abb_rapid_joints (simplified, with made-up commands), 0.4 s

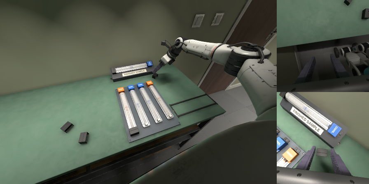R joints 87 49 -98 49 -68 55 -34, 679 -427 71, 45 23 -87, 46 -89 0, 53. L joints 104 101 -89 134 99 -103 29, 265 400 153, 0 0 -100, -9 -100 0, 53. Torso joints 387. Base. Head -24 46. Camera 143 -33 497, 63 -29 -72, -41 -91 0
T_ROB_R: MoveAbsJ [87.2,49.3,-97.7,49.0,-68.4,55.3,-34.1], v10, fine, tool0;
T_ROB_R: g_MoveTo 53.0;
T_ROB_L: MoveAbsJ [104.3,100.8,-88.7,134.3,98.8,-102.7,29.3], v10, fine, tool0;
T_ROB_L: g_MoveTo 53.2;
Set_torso [387.2];
Set_base [0.0,0.0,0.0];
Set_head [-24.3,46.0];

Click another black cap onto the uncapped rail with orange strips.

T_ROB_R: MoveAbsJ [83.0,48.0,-96.7,46.6,-67.1,52.8,-37.5], v100, fine, tool0;
Set_base [-0.1,0.1,0.0];
